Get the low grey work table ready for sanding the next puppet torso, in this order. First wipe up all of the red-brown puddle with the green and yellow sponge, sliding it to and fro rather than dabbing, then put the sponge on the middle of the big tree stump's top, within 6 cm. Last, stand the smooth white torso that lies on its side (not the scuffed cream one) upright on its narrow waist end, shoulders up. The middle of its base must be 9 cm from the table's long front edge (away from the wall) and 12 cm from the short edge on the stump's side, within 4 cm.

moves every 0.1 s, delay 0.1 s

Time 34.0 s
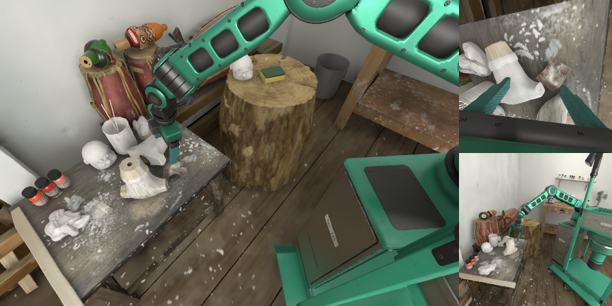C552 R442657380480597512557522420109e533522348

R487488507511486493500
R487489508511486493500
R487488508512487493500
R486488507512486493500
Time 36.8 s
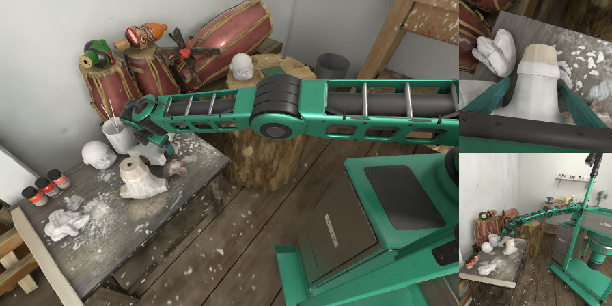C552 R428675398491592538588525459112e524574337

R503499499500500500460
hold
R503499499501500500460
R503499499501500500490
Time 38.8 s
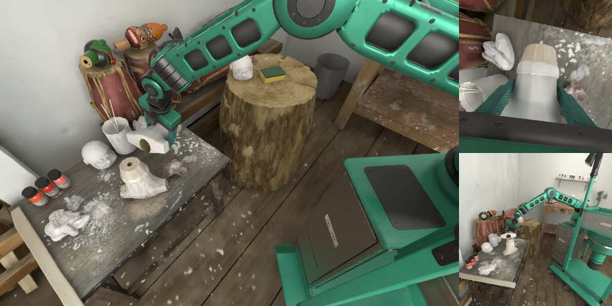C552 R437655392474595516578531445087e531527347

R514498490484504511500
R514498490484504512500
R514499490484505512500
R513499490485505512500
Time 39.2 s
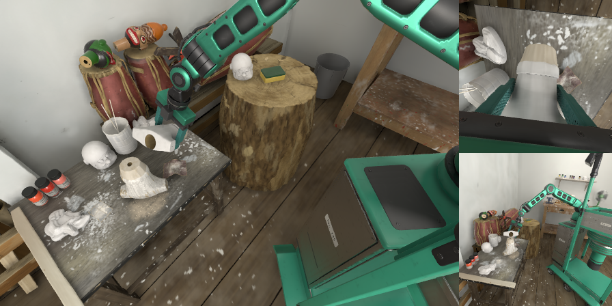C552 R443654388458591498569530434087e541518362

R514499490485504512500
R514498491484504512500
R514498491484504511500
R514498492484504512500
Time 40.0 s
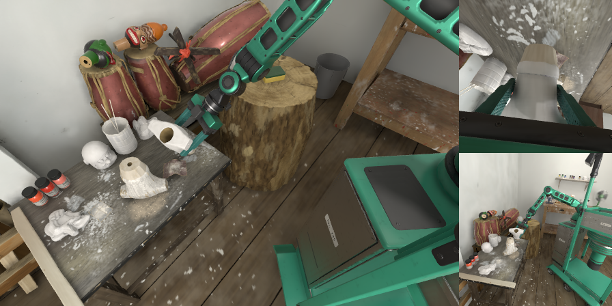C552 R454653381430566472550518415087e561522390

R514497492484504512500
R514496492485505512500
R513495493486504511500
R512497494488504510500
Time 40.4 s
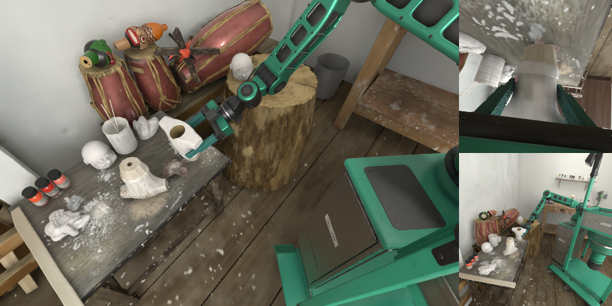C552 R460652378419546465542507410087e571534402

R508503495491503507500
R506509497494502505500
R503514498
R502515499499500501500
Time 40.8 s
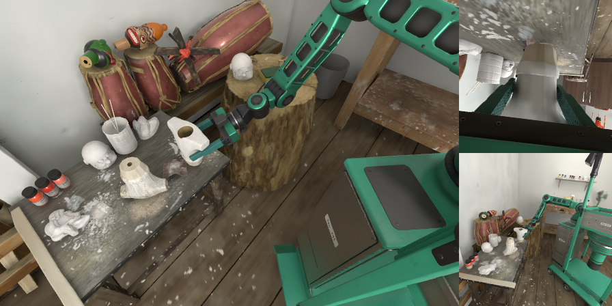C552 R463654377414534463539500408087e578547409

R500510498
hold
hold
hold
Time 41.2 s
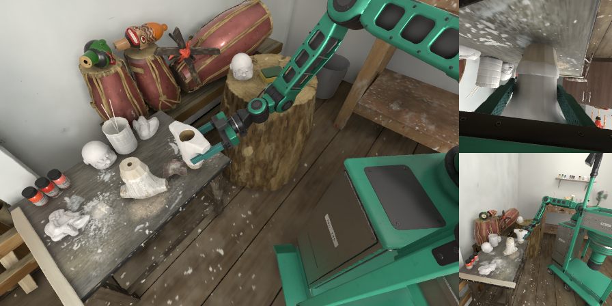C552 R463658377413534463539500408087e578552409

R501503499
R501507499
R500509499
R500507500
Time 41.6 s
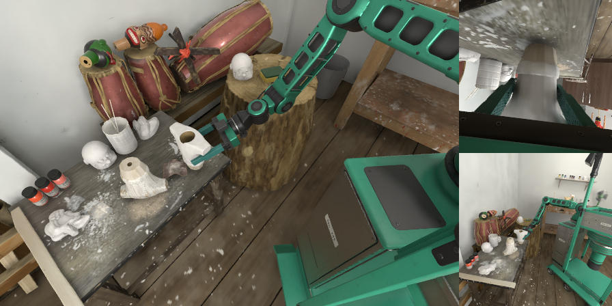C552 R463660377414534463539500408087e578553409

R500504500
hold
R500500499
hold
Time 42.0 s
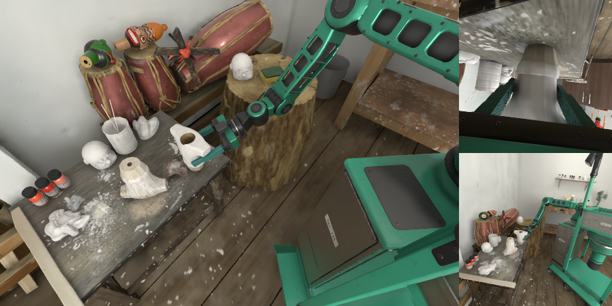C552 R463662377414534463539500408087e577555409

R500500499500500500535
hold
hold
hold
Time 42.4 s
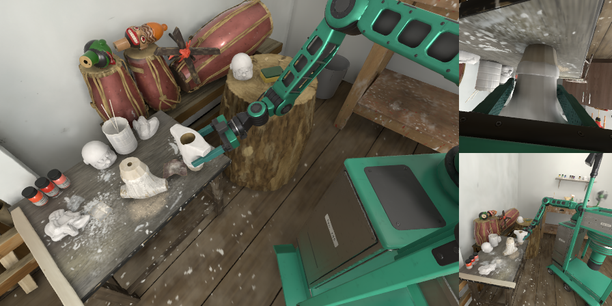C552 R463662377414534463539500408108e577555409

hold
hold
R501499500
R508496503
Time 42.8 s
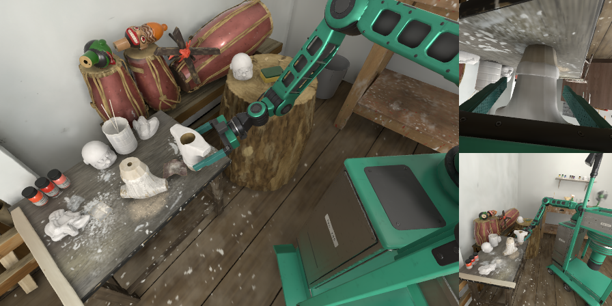C552 R463662377414534463539500408122e577556409

R517493506
R526488511
R532484512
R534478514
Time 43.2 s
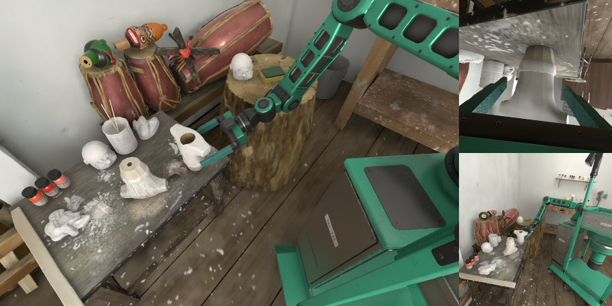C552 R471659380413534463539500408122e582552411

R533471513
R528467511
R522468508
R514474505
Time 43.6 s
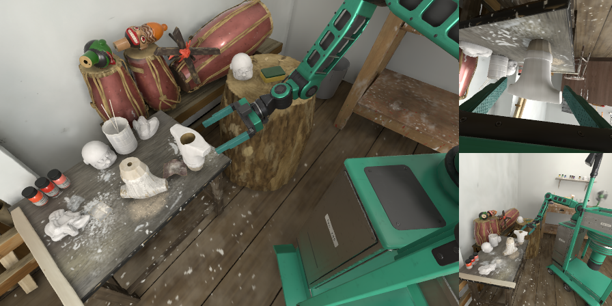C552 R483648385413534464539500408122e591540414

R510481503
R505491501
hold
hold
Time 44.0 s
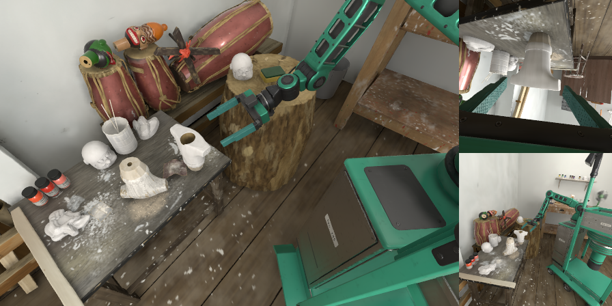C552 R487642387414534463539499408122e596532414

hold
hold
hold
hold
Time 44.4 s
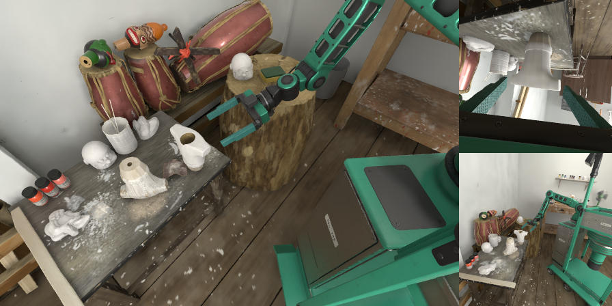C552 R487642387414534463539499408122e596533414

hold
hold
hold
hold
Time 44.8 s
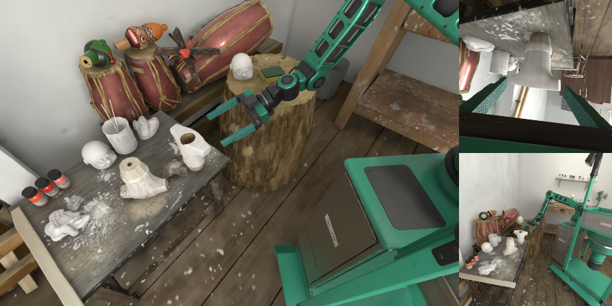C552 R487642387414534463539500408122e596533414

hold
hold
hold
hold
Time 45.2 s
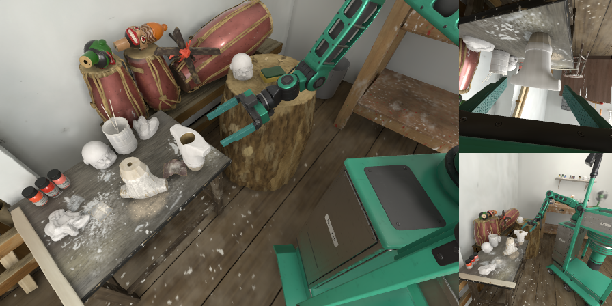C552 R487642387414534463539500408122e596533414

hold
hold
hold
hold
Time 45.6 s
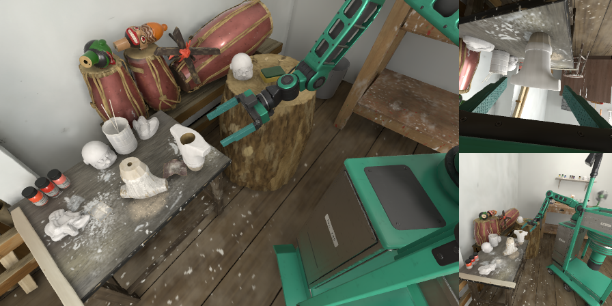C552 R487642387414534463539500408122e596533414

done
